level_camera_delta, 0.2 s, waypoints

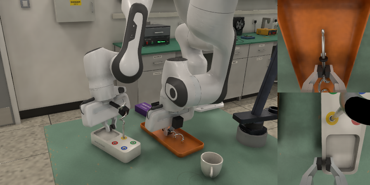R -105 428 779, 19 97 -18, -68 0 -74, 8. L 110 454 791, -5 99 9, 85 0 52, 5. Camera 477, 0 35 94, 100 1 0

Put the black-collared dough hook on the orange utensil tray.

R500502500500500500493 L500503500500500500495
